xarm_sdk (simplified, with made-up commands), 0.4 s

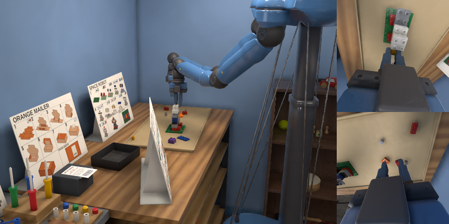R 579 -455 145, 0 0 -100, -2 -100 0, 30. L 513 -195 149, 0 0 -100, 100 -3 0, 14. Base. Camera 251 1839 706, 15 -95 -28, -99 -15 0
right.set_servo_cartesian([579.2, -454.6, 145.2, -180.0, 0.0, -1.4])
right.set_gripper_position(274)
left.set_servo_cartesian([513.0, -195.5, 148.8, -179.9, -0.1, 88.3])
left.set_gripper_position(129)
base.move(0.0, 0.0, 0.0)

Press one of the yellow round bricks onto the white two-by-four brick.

right.set_servo_cartesian([579.5, -454.8, 145.1, -180.0, 0.0, -1.4])
left.set_servo_cartesian([513.2, -195.6, 147.4, -179.9, -0.1, 88.3])
left.set_gripper_position(246)
